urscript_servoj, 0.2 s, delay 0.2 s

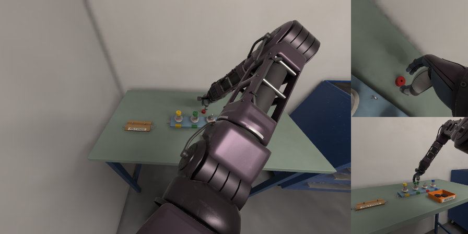R joints 24 121 -85 103 33 -16 112, 192 -632 898, 0 0 -100, 48 -88 0, 37, tips 12 14 104, 20 64 105, 6 64 105, -8 33 56, -17 33 50. Torso joints 648. Base. Head -61 46. Camera 88 -75 1370, 34 -61 -72, -88 -48 0
servoj([0.4128, 2.1193, -1.4753, 1.7962, 0.5764, -0.2805, 1.9475])
rq_move(138)
set_thumb([0.012, 0.014, 0.104])
set_index([0.020, 0.064, 0.105])
set_middle([0.006, 0.064, 0.105])
set_ring([-0.008, 0.033, 0.056])
set_little([-0.017, 0.033, 0.050])
set_torso([0.648])
set_base([0.000, 0.000, 0.0000])
set_head([-1.0675, 0.8030])

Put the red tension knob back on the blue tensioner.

servoj([0.4144, 2.0974, -1.4838, 1.7827, 0.5321, -0.2871, 1.9877])
rq_move(137)
set_index([0.020, 0.065, 0.105])
set_base([0.000, 0.000, -0.0003])
